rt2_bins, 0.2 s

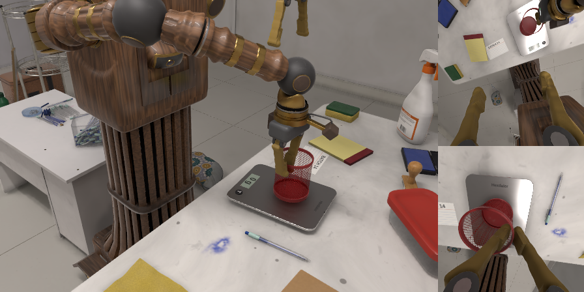R 545 -32 114, -1 0 -100, 0 -100 0, 4. L 425 122 346, 0 0 -100, 0 -100 0, 100. Camera 914 -640 591, -58 63 -52, 73 68 0

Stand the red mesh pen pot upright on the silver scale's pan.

0 128 128 124 128 128 128 255 128 128 128 128 128 128 0
